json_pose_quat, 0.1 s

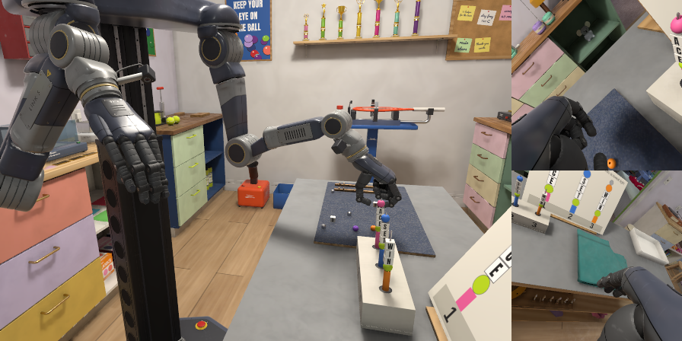R 355 -240 250, 0 0 -100, 100 0 0, 96, tips 15 -12 123, 21 106 124, 4 106 125, -13 107 122, -28 104 102. L 538 297 84, 0 0 -100, -96 -27 0, 12, tips 18 -27 107, 17 -67 108, 7 -43 74, -10 -40 66, -21 -39 59. Base. Camera 826 -493 412, -64 72 -28, 75 66 -2
{"right": {"position": [0.355, -0.240, 0.250], "rotation": [0.001, -0.708, -0.706, 0.000], "gripper": 0.096, "thumb": [0.015, -0.012, 0.123], "index": [0.021, 0.106, 0.124], "middle": [0.004, 0.106, 0.125], "ring": [-0.013, 0.107, 0.122], "little": [-0.028, 0.104, 0.102]}, "left": {"position": [0.538, 0.297, 0.084], "rotation": [0.001, 0.798, -0.602, 0.000], "gripper": 0.012, "thumb": [0.018, -0.027, 0.107], "index": [0.017, -0.067, 0.108], "middle": [0.007, -0.043, 0.074], "ring": [-0.010, -0.040, 0.066], "little": [-0.021, -0.039, 0.059]}, "base": [0.000, 0.000, 0.000]}

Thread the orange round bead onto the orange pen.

{"right": {"rotation": [0.002, -0.708, -0.706, 0.000]}, "left": {"position": [0.531, 0.312, 0.051], "rotation": [0.001, 0.790, -0.613, -0.001], "gripper": 0.013, "index": [0.017, -0.066, 0.107]}}
